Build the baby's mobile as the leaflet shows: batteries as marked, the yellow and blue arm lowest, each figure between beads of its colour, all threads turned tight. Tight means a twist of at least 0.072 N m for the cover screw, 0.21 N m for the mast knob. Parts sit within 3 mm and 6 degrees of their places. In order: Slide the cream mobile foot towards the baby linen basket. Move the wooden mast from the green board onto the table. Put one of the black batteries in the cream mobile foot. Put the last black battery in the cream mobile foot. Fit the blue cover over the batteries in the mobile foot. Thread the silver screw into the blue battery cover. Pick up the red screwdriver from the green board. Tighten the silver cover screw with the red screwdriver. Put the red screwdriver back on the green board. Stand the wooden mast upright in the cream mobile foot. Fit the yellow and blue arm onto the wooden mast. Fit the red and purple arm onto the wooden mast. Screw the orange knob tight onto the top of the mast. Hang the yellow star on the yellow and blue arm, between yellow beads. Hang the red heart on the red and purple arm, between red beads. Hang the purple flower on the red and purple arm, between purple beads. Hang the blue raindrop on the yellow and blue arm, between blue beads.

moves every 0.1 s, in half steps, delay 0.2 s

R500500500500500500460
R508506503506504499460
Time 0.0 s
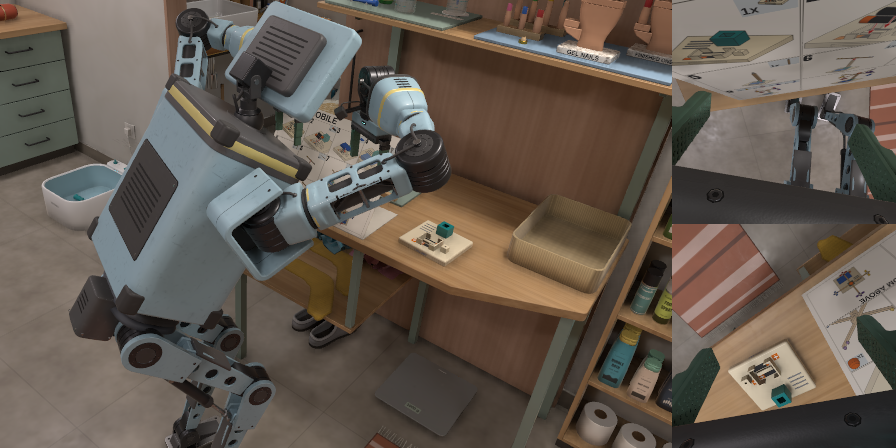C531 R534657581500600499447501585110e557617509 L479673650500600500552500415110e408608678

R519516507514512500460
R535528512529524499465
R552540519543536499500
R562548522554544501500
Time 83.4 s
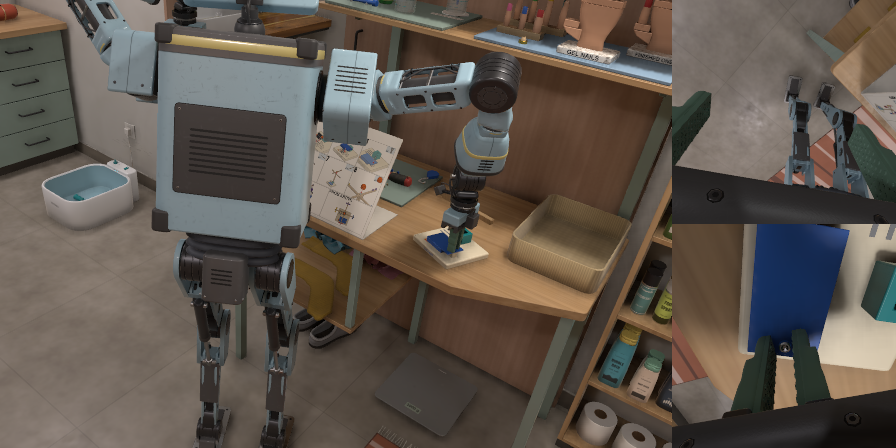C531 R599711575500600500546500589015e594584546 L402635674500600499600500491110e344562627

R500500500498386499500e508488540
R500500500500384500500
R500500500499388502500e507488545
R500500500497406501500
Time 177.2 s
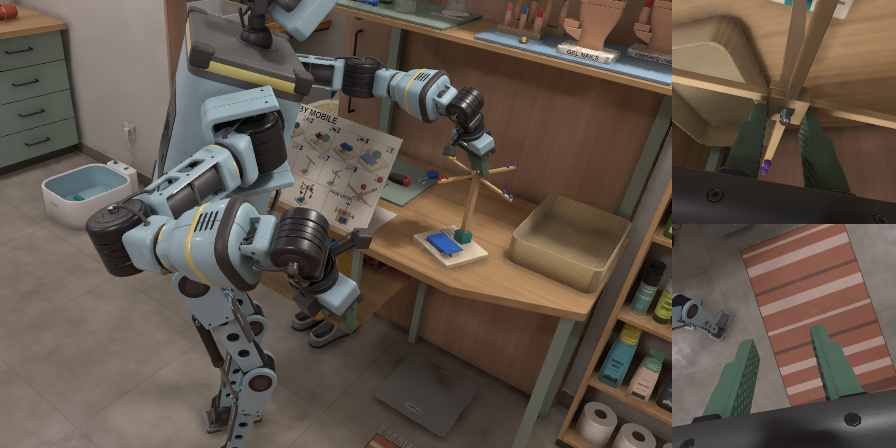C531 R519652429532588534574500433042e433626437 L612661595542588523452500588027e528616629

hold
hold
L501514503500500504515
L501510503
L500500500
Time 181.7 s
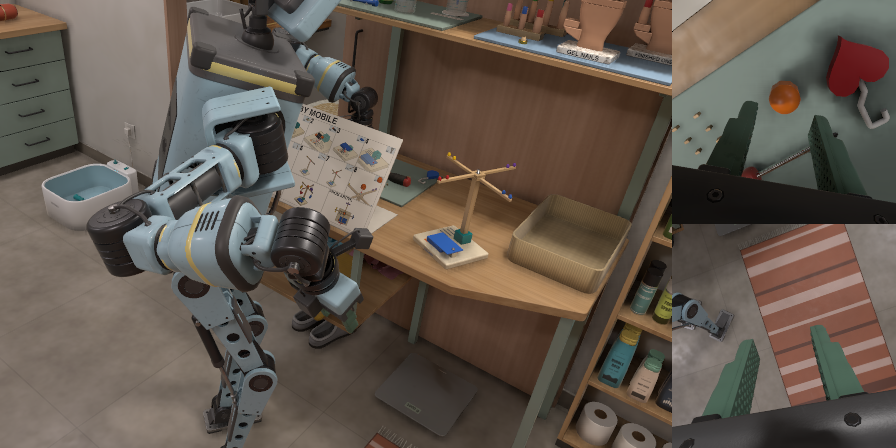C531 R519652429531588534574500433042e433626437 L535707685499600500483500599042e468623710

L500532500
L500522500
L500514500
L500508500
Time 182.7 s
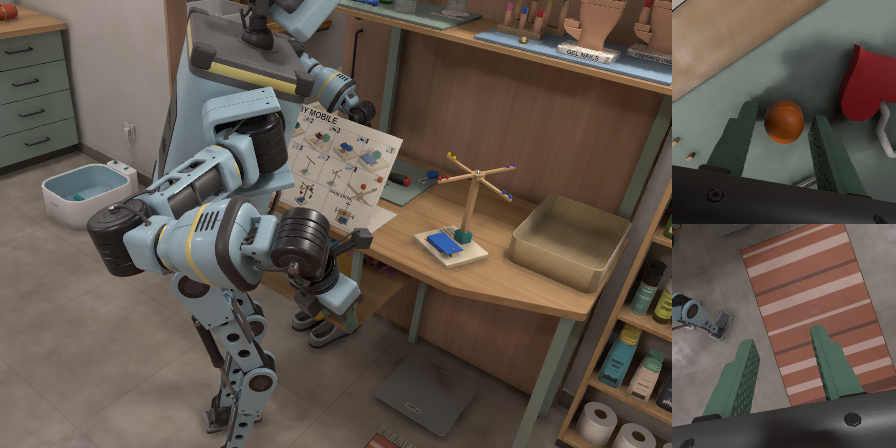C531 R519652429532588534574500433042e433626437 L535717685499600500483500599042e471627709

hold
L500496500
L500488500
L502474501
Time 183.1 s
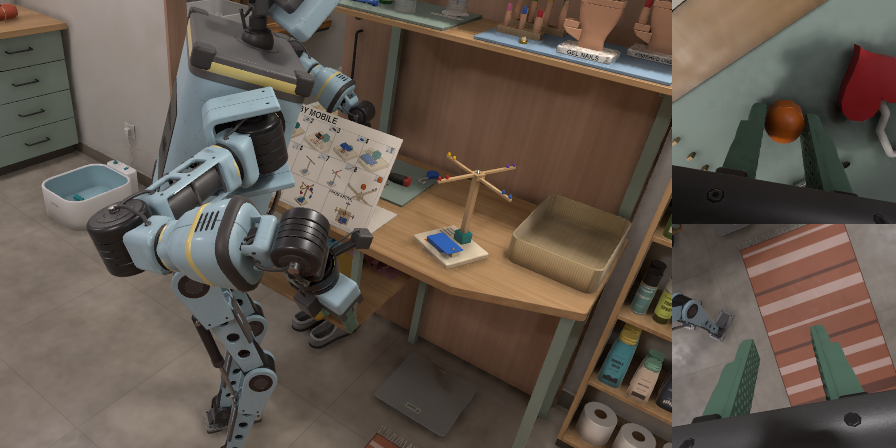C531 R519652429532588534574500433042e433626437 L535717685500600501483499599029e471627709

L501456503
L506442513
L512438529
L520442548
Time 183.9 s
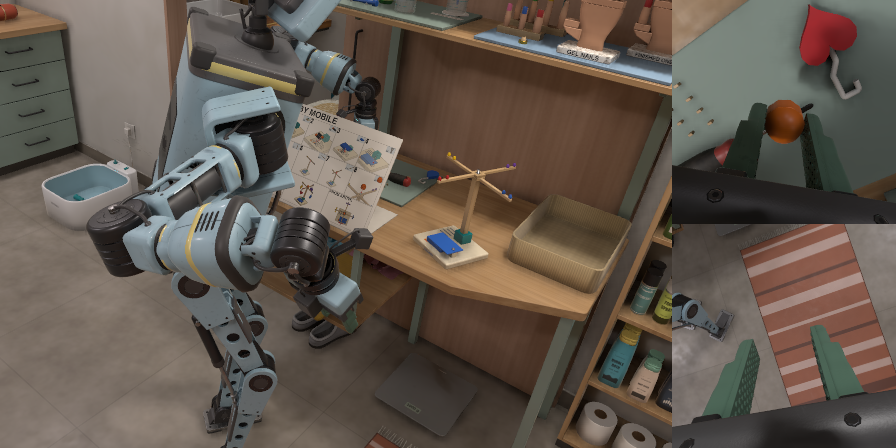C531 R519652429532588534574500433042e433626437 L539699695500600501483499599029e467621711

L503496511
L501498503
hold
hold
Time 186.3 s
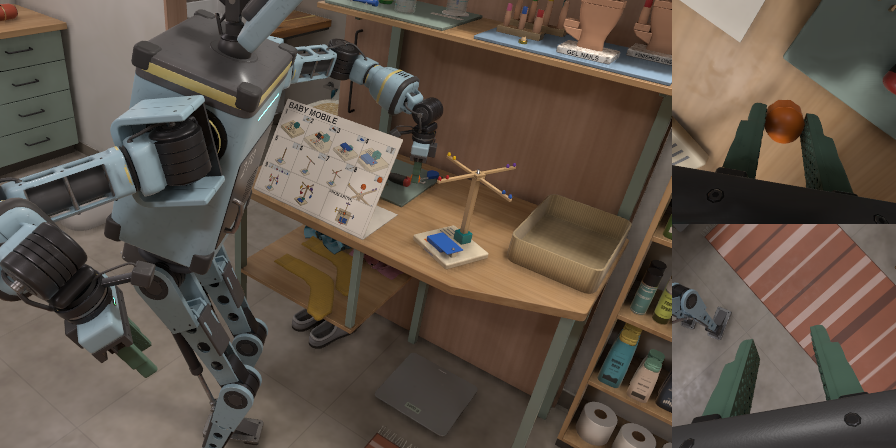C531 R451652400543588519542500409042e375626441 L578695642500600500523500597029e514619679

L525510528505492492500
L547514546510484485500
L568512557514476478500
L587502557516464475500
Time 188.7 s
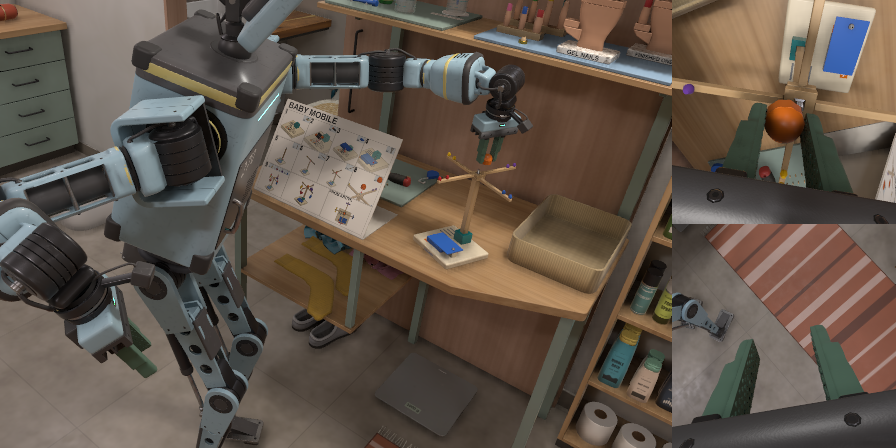C531 R451652400542588519542500409042e375626441 L613654591501600506410504456029e544609622

hold
hold
hold
hold
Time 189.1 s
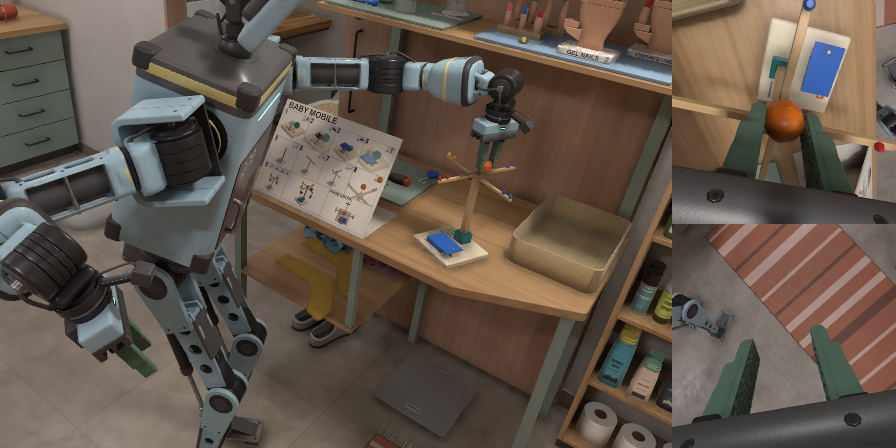C531 R451652400542588519542500409042e375626441 L612655589500600500412500452029e544610623

hold
hold
L501502503
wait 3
L498500503
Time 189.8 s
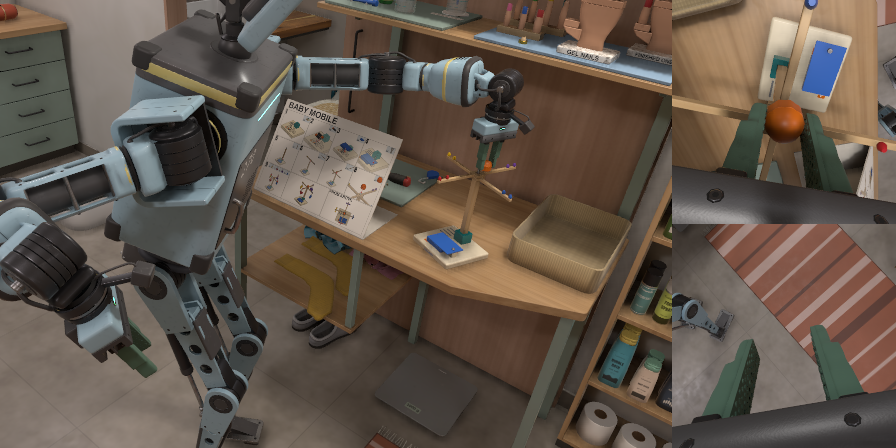C531 R451652400542588519542500409042e375626441 L613655589500600500412500452029e544611623

L495504508
L492508516
L491508522497500501500
L490506520
L493504515
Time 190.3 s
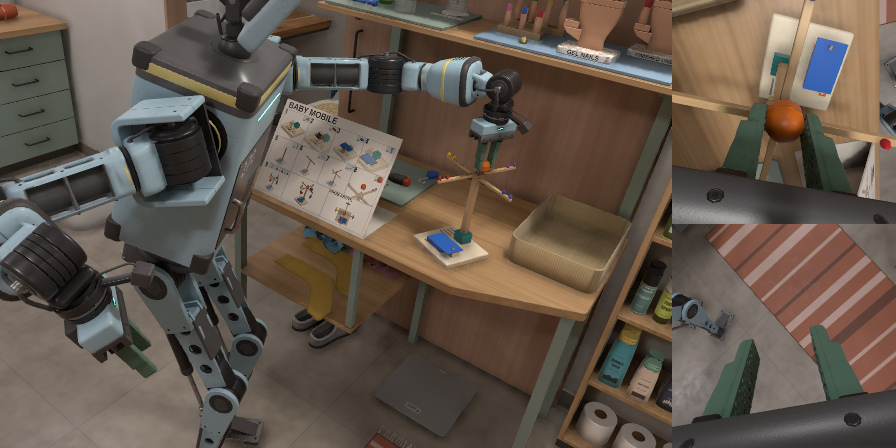C531 R451652400542588519542500409042e375626441 L612656591500600501412501452029e544611626

L497504505
L500506500
L500510500
L500512500
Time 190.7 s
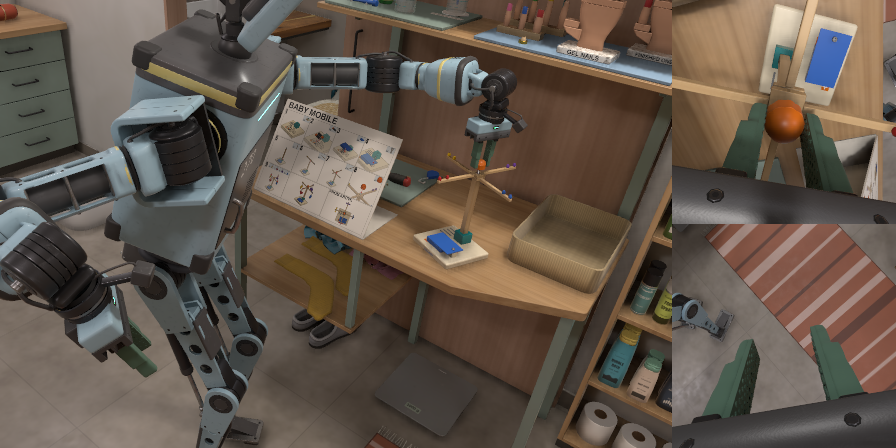C531 R451652400542588519542500409042e375626441 L610657594500600499412500452029e543613631

L500514500
L500514500
L500510500
L500512500
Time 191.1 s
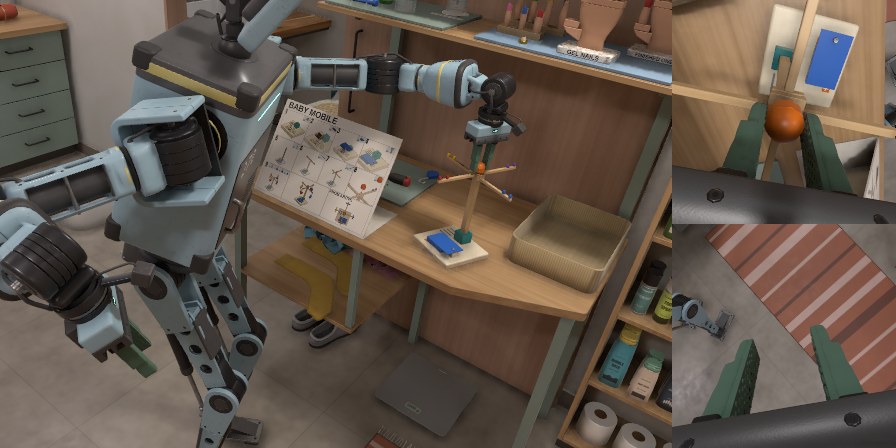C531 R451652400542588519542500409042e375626441 L610660594500600499412500452029e543614631

hold
hold
hold
L502510501502520501500
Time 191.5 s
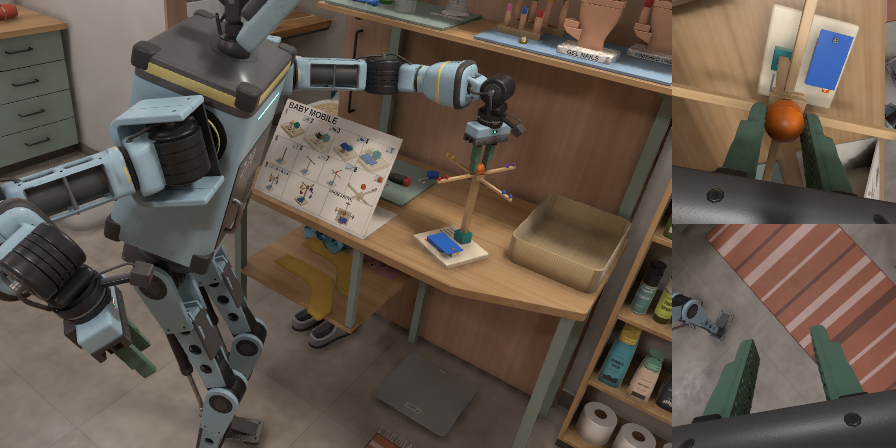C531 R451652400542588519542500409042e375626441 L610660594500600499412500452029e543614631

L502508501500544500500
L502506501500572500500
L502504501500596500500
L502502501500610500500
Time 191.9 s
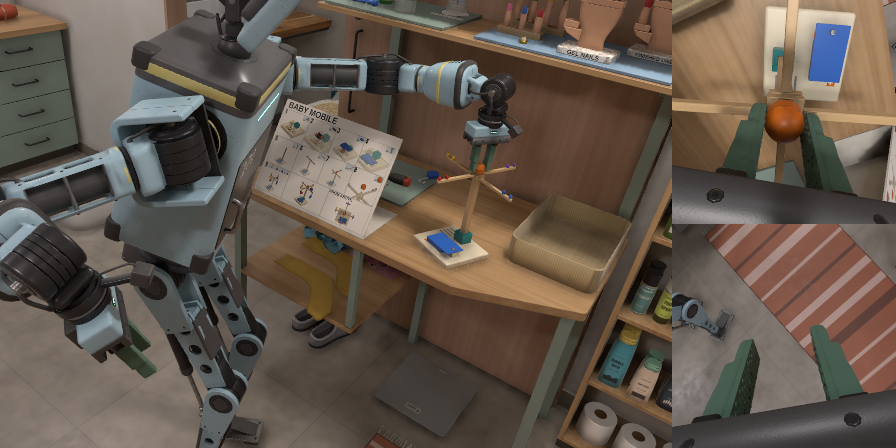C531 R451652400542588519542500409042e375626441 L610660594500600500404500473029e543614631

L500502500500614500500
L500502500500614500500
L500502500500614500500
L500502500499614502500
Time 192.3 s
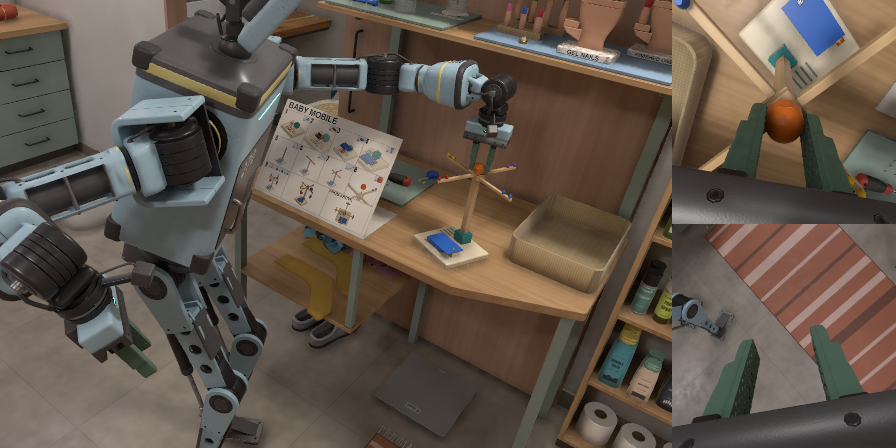C531 R451652400542588519542500409042e375626441 L610660594500600500420500559029e543613631

L500502500499614502500
L500502500499614502500
L500502500499614502500
L500502500499614502500
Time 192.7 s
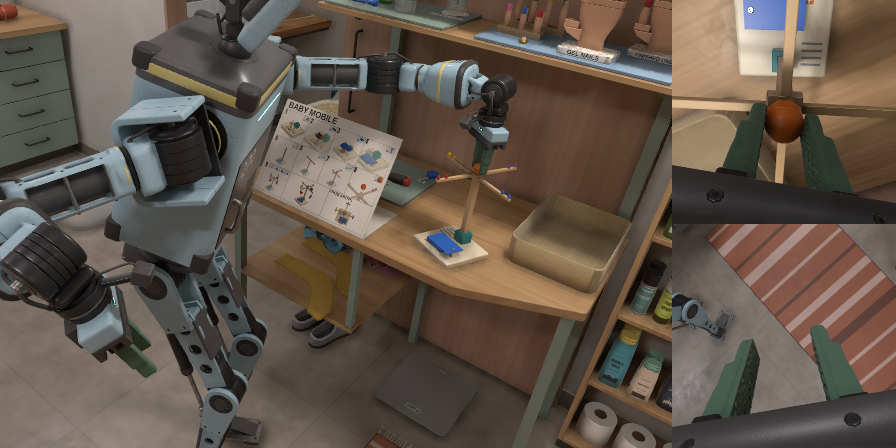C531 R451652400543588519542500409042e375626441 L610660594500600500481500598029e543613630

L500502500500612500500
L498502499499612502500
L499502502499614502500
L500502500499614502500
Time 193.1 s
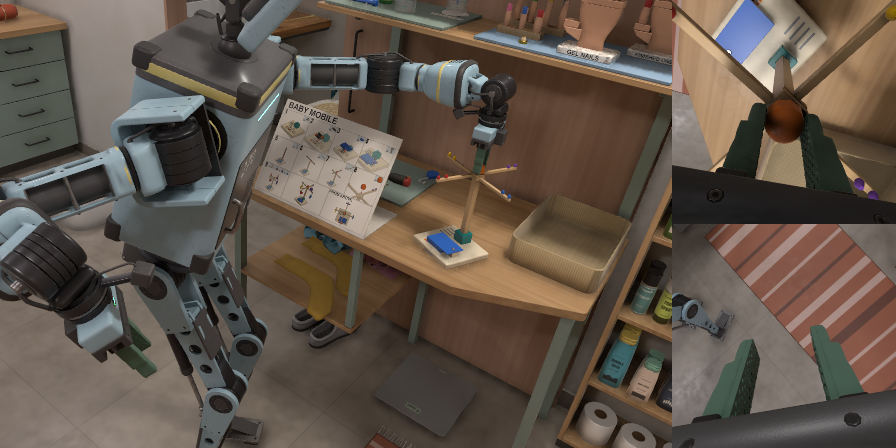C531 R451652400543588519542500409042e375626441 L610660594500600501569499573029e543613630

L500502500499614502500
L498502499499614502500
L497502501499614502500
L497502501499614502500
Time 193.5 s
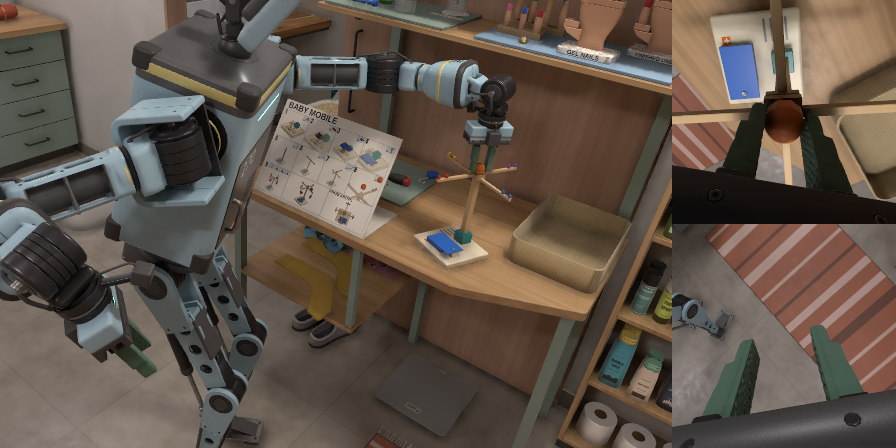C531 R451652400542588519542500409042e375626441 L610660594501600500600499497029e543613631

L499502502501614503500
L499502502501610503500
L499502502501606503500
L499502502501584503500
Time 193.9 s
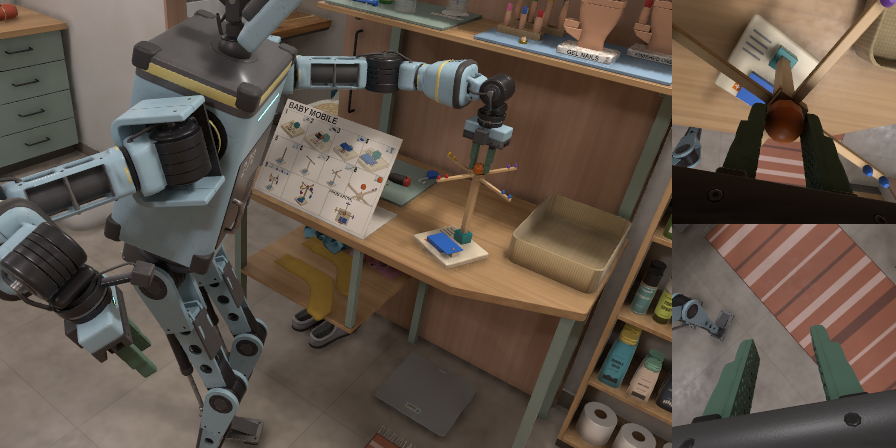C531 R451652400542588519542500409042e375626441 L610660594501600500572499430029e543612632

L499502502502558501500
L499502502502530501500
hold
hold
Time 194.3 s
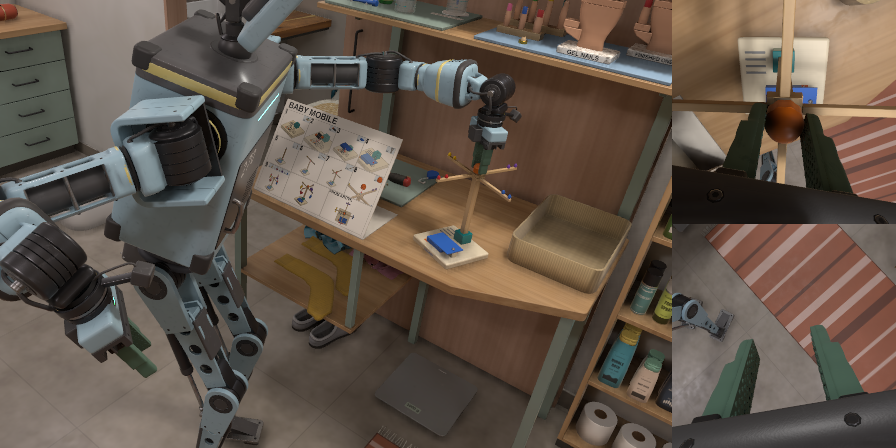C531 R451652400542588519542500409042e375626441 L610660594501600499523499403029e543612632

hold
L500502500502500501510
L500502500502500501508
hold
hold
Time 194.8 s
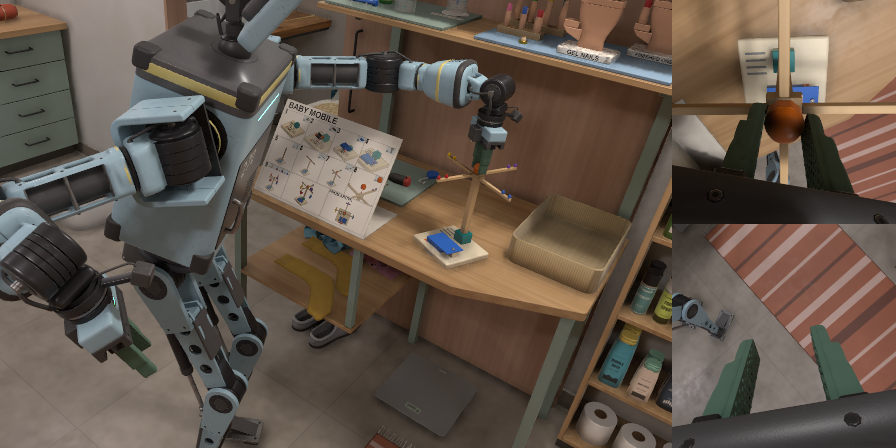C531 R451652400542588519542500409042e375626441 L610660594500600499523499403038e543613631

L500498500500492500500
L500498500500474500500
L500498500500446500500
L500498500500418500500
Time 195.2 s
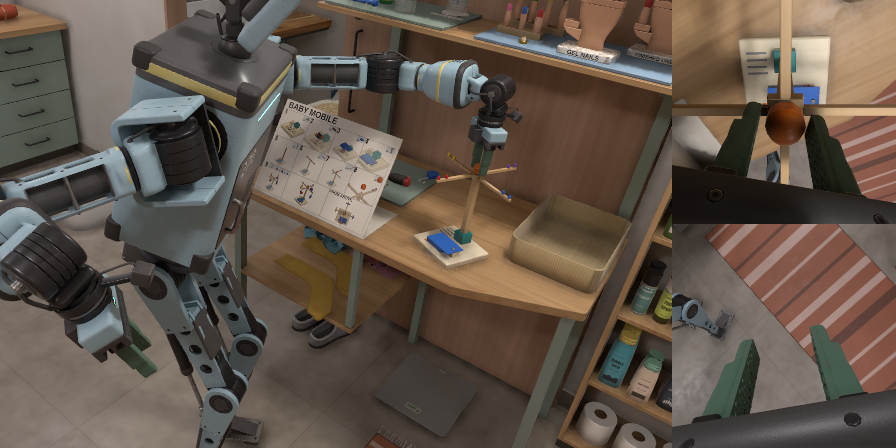C531 R451652400543588519542500409042e375626441 L610660594500600500525500403037e543612631

L500498500500398500500
L500500500501388498500
L501500498503388499500
L501500498500386500500
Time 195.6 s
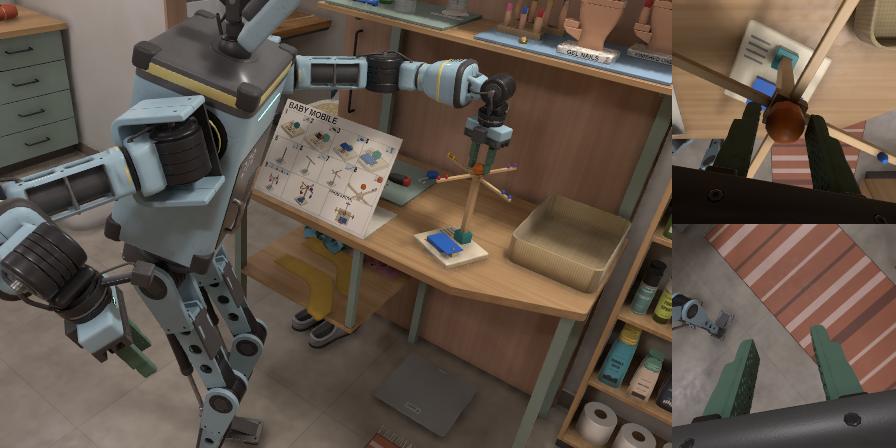C531 R451652400542588519542500409042e375626441 L610660594500600500580500440037e543612631

L500500500500386500500
L499502502500386500500
L500500500500386500500
L500500500500386500500
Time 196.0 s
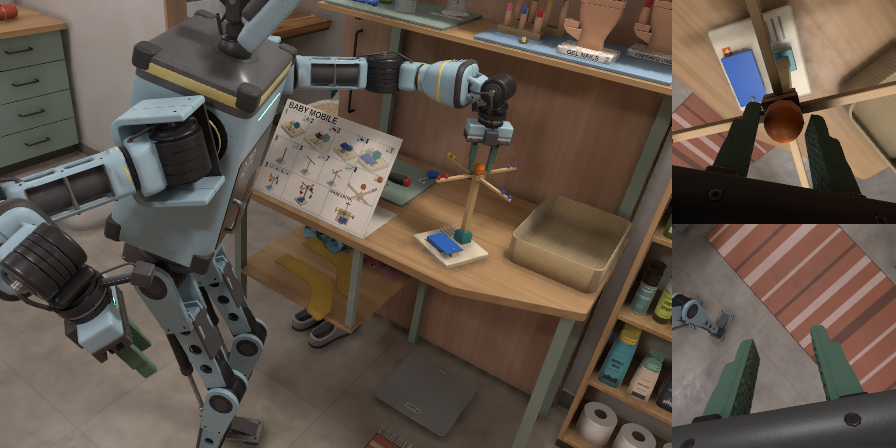C531 R451652400542588519542500409042e375626441 L610660594500600500598500520037e543613631

L501500498500386500500
L500502500502386501500
L500500500502386501500e499494497
L500500500501386498500
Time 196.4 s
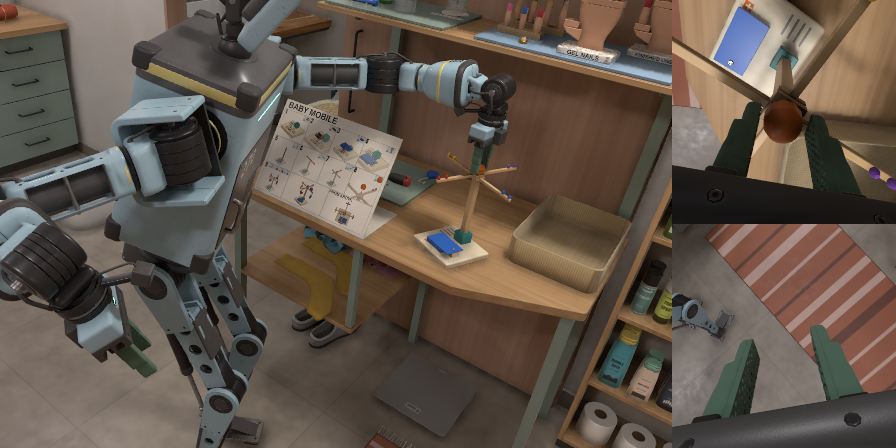C531 R451652400542588519542500409042e375626441 L610660594500600500549500587037e543613630

L502500501501386498500
L499502502500386500500
L500500500500386500500
L500500500500386500500
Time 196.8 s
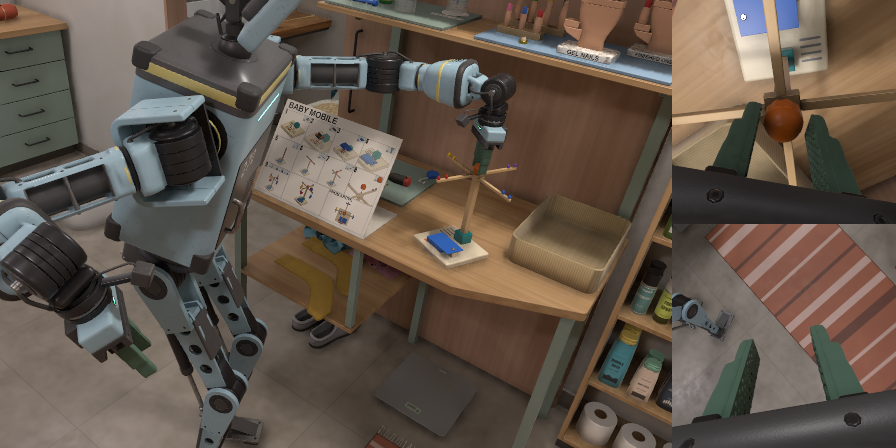C531 R451652400542588519542500409042e375626441 L610660594500600500468500595037e543613631

L500500500502386501500
L500500500502386501500
L500500500500388500500
L499500502500390500500
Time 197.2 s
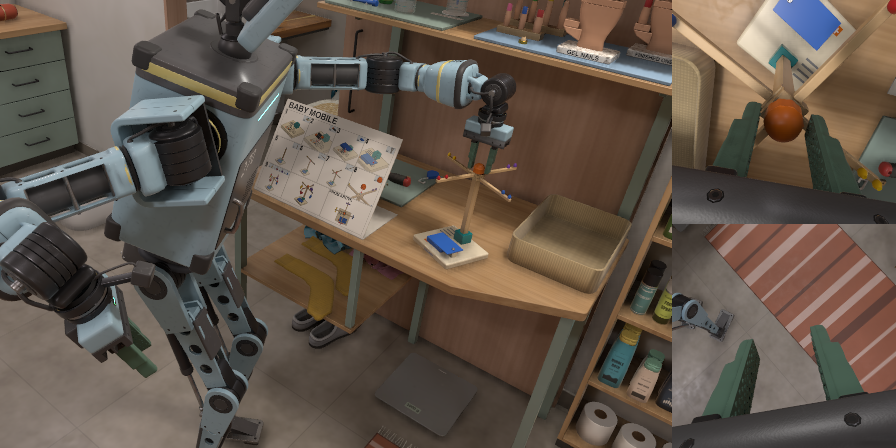C531 R451652400542588519542500409042e375626441 L610660594500600500412500548037e543613631

L499500502500404500500
L498502499500428500500
L500502500500456500500
L500500500500482500500
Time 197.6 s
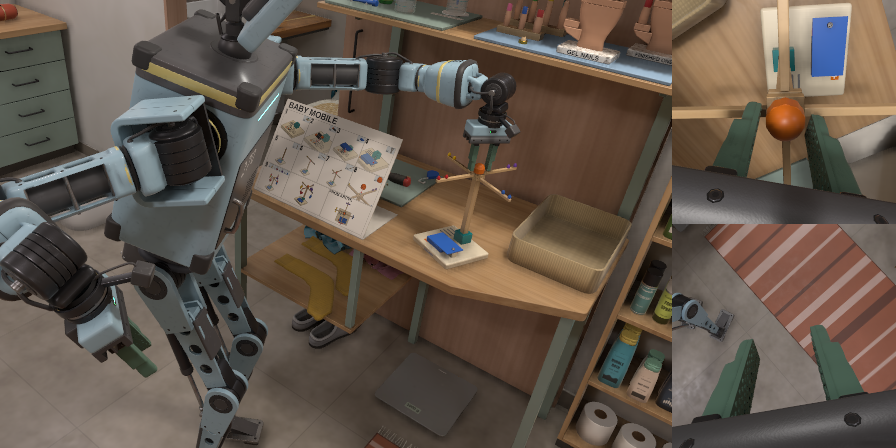C531 R451652400542588519542500409042e375626441 L610660594500600499406500465037e543614631

L500500500500496500463
hold
L500500500
hold
